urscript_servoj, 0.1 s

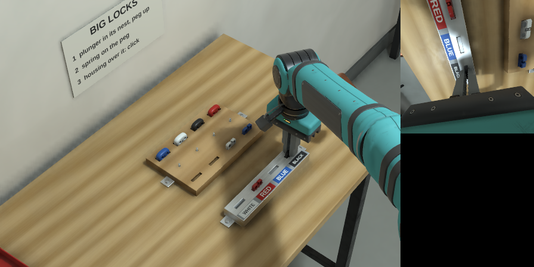R joints 11 -1 113 0 67 56, 615 -104 40, 0 0 -100, 92 40 0, 6. Camera -210 479 1141, 63 -28 -72, -43 -90 -3
servoj([0.1870, -0.0117, 1.9779, 0.0005, 1.1754, 0.9706])
rq_move(241)

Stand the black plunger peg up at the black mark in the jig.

servoj([0.1883, -0.0102, 1.9785, 0.0004, 1.1743, 0.9692])
rq_move(214)
